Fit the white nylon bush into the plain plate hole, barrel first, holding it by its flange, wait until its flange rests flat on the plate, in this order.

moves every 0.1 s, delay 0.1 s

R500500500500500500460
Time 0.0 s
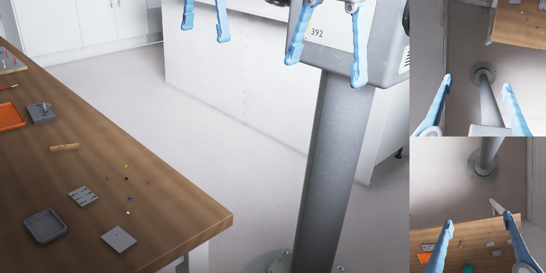C530 R499559474500600500561500421124e468511549 L551558408500600500439500579124e616511360

R497503493500504500460
R491507483500511500460
R483514467500521500500
R476521452500530500460
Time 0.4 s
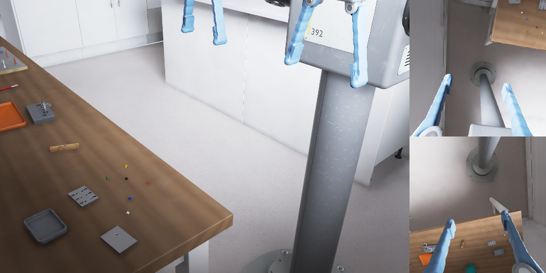C530 R498560470500600500556500417103e468511548 L551558408500600500439500579124e616511360

R471527442500537500460
R468531437500540501460
R468533436500541501460
R468535436499541501460
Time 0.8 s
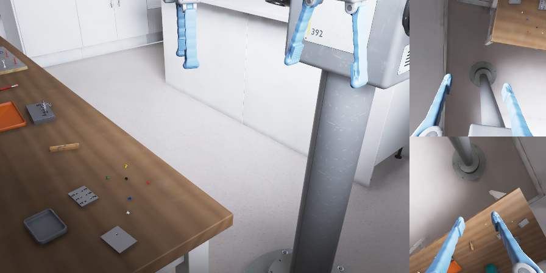C530 R487570449501600501512501401044e467516529 L551558408500600500438500579124e616511360

R469537438499542501480
R469540439499542501500e508531449
R470542440499542502500e511534449
R470546442499541502500
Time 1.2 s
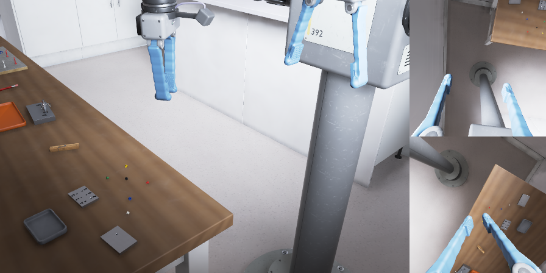C530 R478581431501600501470502405024e468523516 L551558408500600500438500579124e616511360

R472549444499541502500
R473552447498542501500
R475556450498542502500
R477560454499542502500
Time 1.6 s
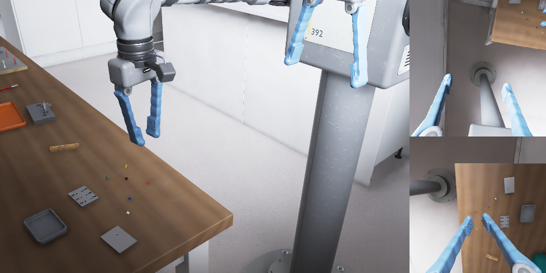C530 R468597413501600501430502429024e474534498 L551558408500600500438500579124e616511360

R481559461499538502500
R484554469499533502500
R489543479499526502500
R493532486499519501500
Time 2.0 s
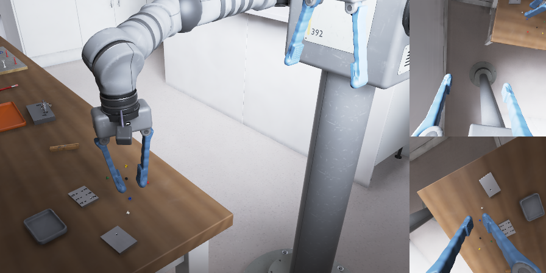C530 R462616401501600501407501464024e486546481 L551558408500600500438500579124e616511360

R496520492499512501500
hold
R498504498
hold
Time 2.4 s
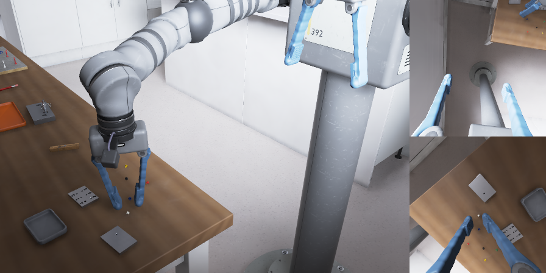C530 R461622398500600500403501478024e492550475 L551558408500600500439500579124e616511360

hold
hold
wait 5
R500500500500507500500
R500500500500515500500
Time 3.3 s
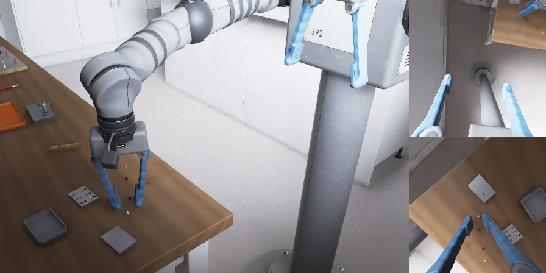C530 R461623398500600500403500478024e492550475 L551558408500600500438500579124e616511360

R500500499500527500500
R500501499500535500500
R500501499500541500500
R499501500500543500500
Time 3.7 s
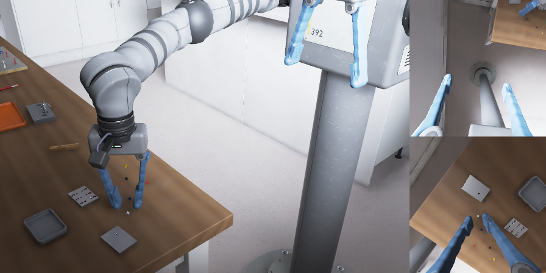C530 R460623398500600500400500502024e493551475 L551558408500600500438500579124e616511360

R499501500500543500500
R499501499500543500500
R500501499500543501500
R500501499500543501500
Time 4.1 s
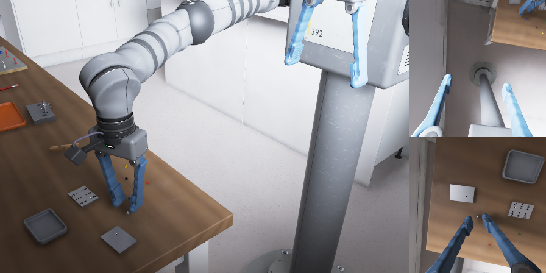C530 R460623398500600500413500549024e493551474 L551558408500600500438500579124e616511360

R500501499500543500500
R499501499500543500500
R499501499500544500500e504505497
R500501499500543500500
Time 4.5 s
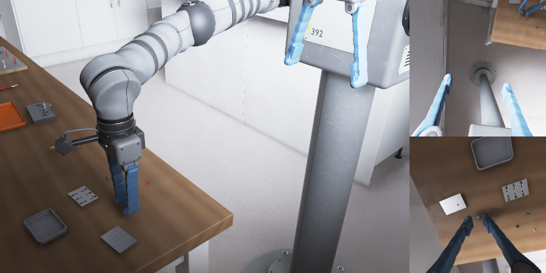C530 R460623398500600500447500585024e494552474 L551558408500600500439500579124e616511360

R500501500500543500500
R500501500500542500500
R499501499500538500500
R500501499500532500500
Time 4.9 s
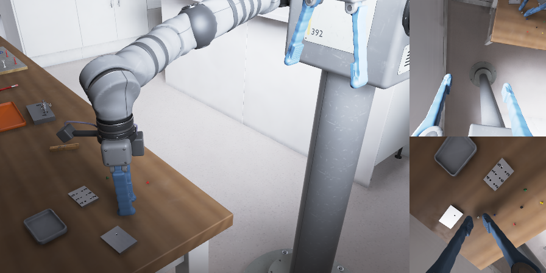C530 R460624397500600500494500600024e494553473 L551558408500600500438500579124e616511360

R500501499500524500500
R500500500500517500500
hold
R500500500500504500500
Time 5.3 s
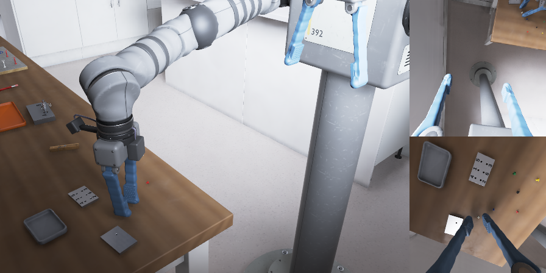C530 R460624397500600500526500597024e495553473 L551558408500600500438500579124e616511360

hold
hold
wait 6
R497503501500498500500
R494506502500497500500
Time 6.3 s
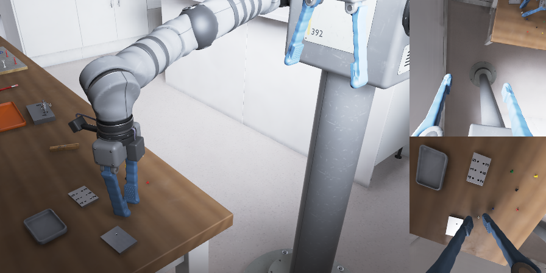C530 R460624397500600500530500596024e495554473 L551558408500600500438500579124e616511360

R494508503500496500500
R495509502500496500500
R497509501
R498509500
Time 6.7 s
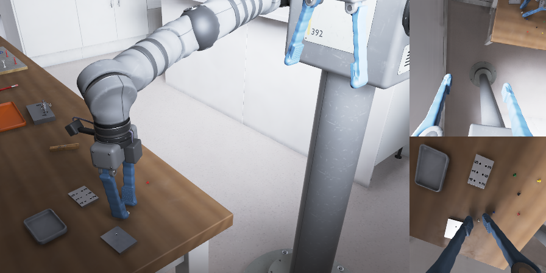C530 R458626398500600500526500597024e496554472 L551558408500600500438500579124e616511360

R500507500
R500505500
hold
hold
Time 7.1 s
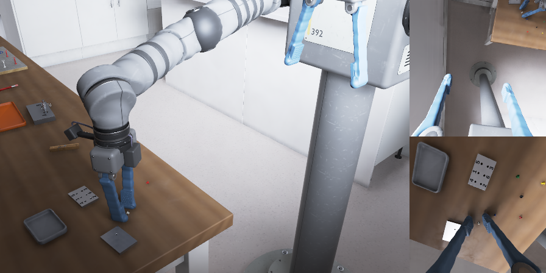C530 R458628398500600500525500597024e497554471 L551558408500600500438500579124e616511360

hold
R500504500
R500505500500500500490
R500505500500500500490
R500505500500500500490
hold
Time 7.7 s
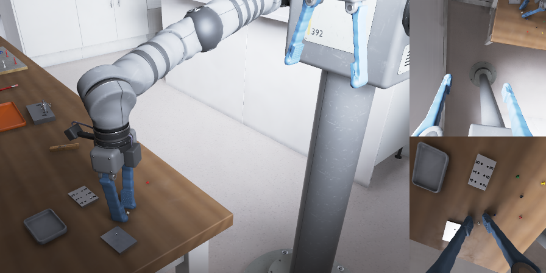C530 R458628398500600500525500597024e498554471 L551558408500600500439500579124e616511360

hold
R500505500500500500494
hold
hold
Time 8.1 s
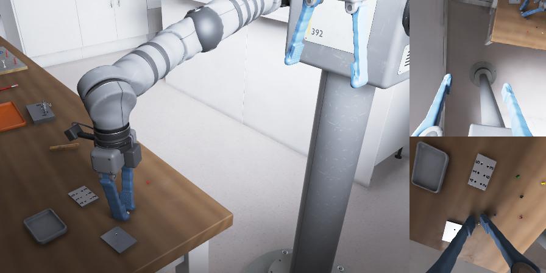C530 R458628398500600500525500597014e498554471 L551558408500600500438500579124e616511360

hold
hold
hold
hold
hold
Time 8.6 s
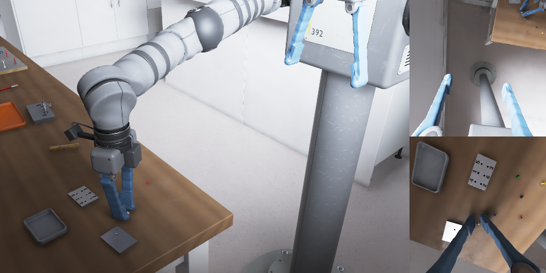C530 R458628398500600500524500597008e498554471 L551558408500600500438500579124e616511360

hold
hold
hold
hold
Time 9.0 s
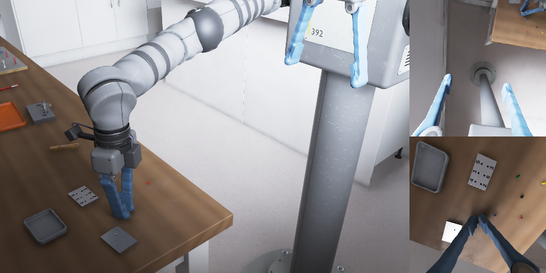C530 R458628398500600500524500597006e498554471 L551558408500600500438500579124e616511360

R500502500500500500508
R501500500500500500518
R502496500
R504491500
R506489499
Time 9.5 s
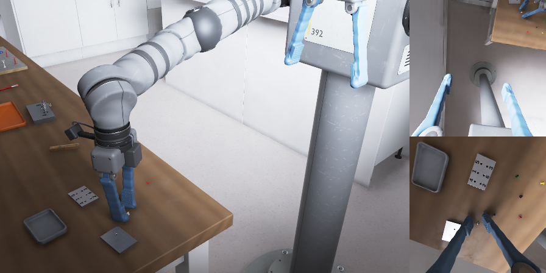C530 R458628398500600500524500597024e497555471 L551558408500600500439500579124e616511360

R506487499
R504490500
hold
hold
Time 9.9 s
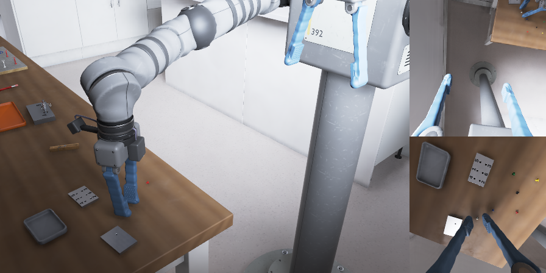C530 R460624398500600500524500597024e494554474 L551558408500600500438500579124e616511360

hold
hold
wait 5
R498504500500513500500
R496508500500526500500
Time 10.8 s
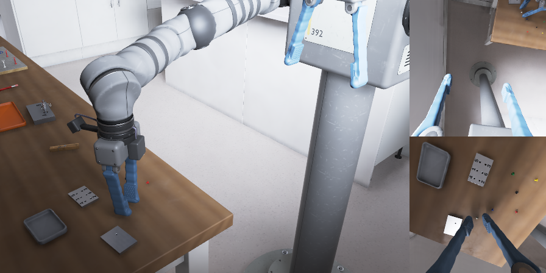C530 R460624398500600500525500597024e494554474 L551558408500600500439500579124e616511360

R495510500500532500500
R496510500500529500500
R498509500500519500500
R499509500
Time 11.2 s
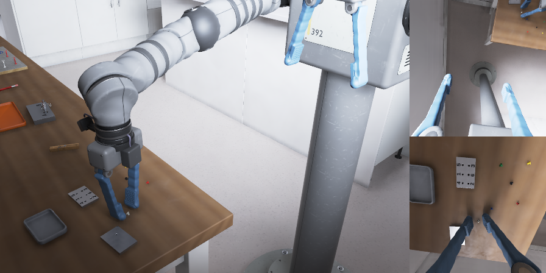C530 R459627398500600500555500584024e496554472 L551558408500600500438500579124e616511360

R500507500
R500505500
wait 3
R500505500500500500490
R500505500500500500490
R500505500500500500490
hold
